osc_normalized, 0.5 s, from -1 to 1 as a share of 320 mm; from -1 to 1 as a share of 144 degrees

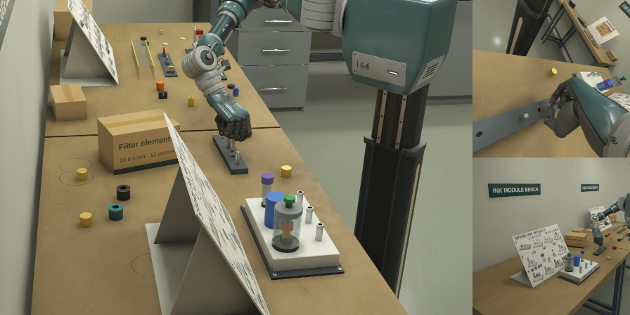R 177 -331 60, 1 -1 -100, -11 99 -1, 0, tips 18 36 106, 19 55 108, 6 44 68, -10 40 60, -21 40 54. Base. Camera 1503 671 803, -72 -54 -43, -61 79 5

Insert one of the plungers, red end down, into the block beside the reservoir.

[0.142, 0.251, 0.155, -0.003, 0.003, 0.008, 0.99, 0.000, 0.000, 0.000, 0.000, 0.000, 0.000, 0.000, 0.003, -0.014, -0.001, 0.004, -0.008, -0.002, 0.004, -0.007, 0.000, 0.000, 0.000]
